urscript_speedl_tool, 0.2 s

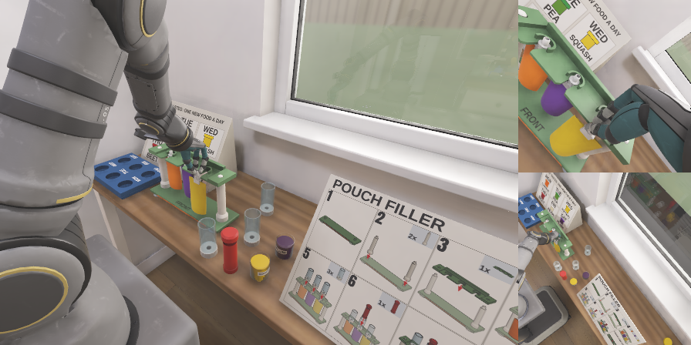R -160 354 607, 0 100 3, 50 -3 87, 1, tips 13 31 104, 18 42 106, 3 46 105. Base. Camera 532, 2 51 86, 100 -4 0

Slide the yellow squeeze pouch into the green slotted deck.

speedl(in_tool([-0.003, 0.023, 0.006, 0.00, 0.00, 0.00]), a=5)
rq_move(255)
set_thumb([0.000, 0.000, 0.000])
set_index([0.000, 0.000, 0.000])
set_middle([0.000, 0.000, 0.000])
set_base([0.000, 0.000, 0.00])
